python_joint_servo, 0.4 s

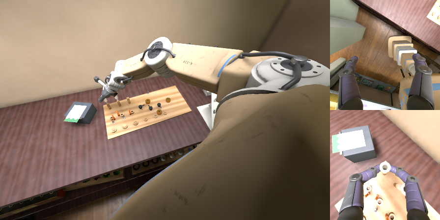R joints 79 12 -124 45 -17 -2 -153, 662 -189 923, 63 21 -74, 32 -95 0, 13, tips 0 -15 145, 0 14 145. L joints 154 29 -132 97 -83 51 -130, 355 313 1280, 0 0 -100, 0 -100 0, 126, tips 0 75 146, 0 -74 147. Torso joints 609. Base. Head -48 53. Camera 67 -54 1470, 40 -44 -80, -74 -67 0
right.servo_j([1.385, 0.213, -2.163, 0.777, -0.302, -0.030, -2.665])
right.gripper.move(0.013)
right.move_thumb(0.000, -0.015, 0.145)
right.move_index(0.000, 0.014, 0.145)
left.servo_j([2.695, 0.510, -2.310, 1.698, -1.457, 0.898, -2.270])
left.gripper.move(0.126)
left.move_thumb(0.000, 0.075, 0.146)
left.move_index(0.000, -0.074, 0.147)
torso.move(0.609)
base.move(0.000, 0.000, 0.000)
head.move(-0.839, 0.930)

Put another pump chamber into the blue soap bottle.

right.servo_j([1.440, 0.242, -2.154, 0.856, -0.337, -0.052, -2.651])
right.gripper.move(0.000)
right.move_thumb(0.000, -0.006, 0.142)
right.move_index(0.000, 0.001, 0.140)
